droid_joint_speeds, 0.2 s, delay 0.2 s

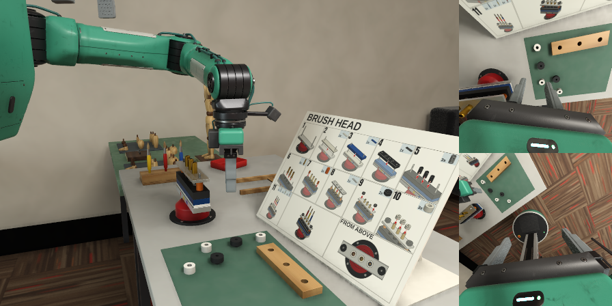R joints 98 38 -59 124 -63 115 -87, 396 -153 453, 0 0 -100, 0 -100 0, 110. L joints 84 37 -97 106 82 -81 73, 548 141 139, 0 0 -100, 6 -100 0, 41. Torso joints 686. Base. Camera 574 -592 381, -4 97 -24, 100 4 -1

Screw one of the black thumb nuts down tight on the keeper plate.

[0.00, 0.00, 0.00, 0.00, 0.00, 0.00, 0.00, 0.00, -0.23, -0.09, -0.01, -0.19, -0.16, 0.13, 0.61, 0.63, 0.001, 0.000, 0.000, 0.00]
